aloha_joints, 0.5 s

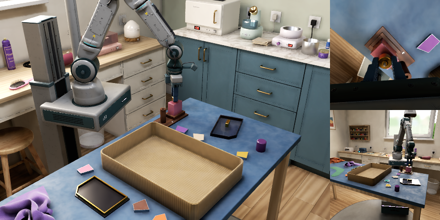R joints -22 21 -6 124 4 36 163, 427 118 103, 0 0 -100, 50 -86 0, 27. Torso joints 491. Base. Camera 884 -1238 783, -31 83 -46, 94 35 -1
[-0.387, 0.370, -0.101, 2.165, 0.067, 0.624, 2.852, 0.24, 0.491, 0.000, 0.000, 0.000]

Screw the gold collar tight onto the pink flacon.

[-0.397, 0.373, -0.108, 2.166, 0.059, 0.620, 2.872, 0.38, 0.491, 0.000, 0.000, 0.000]
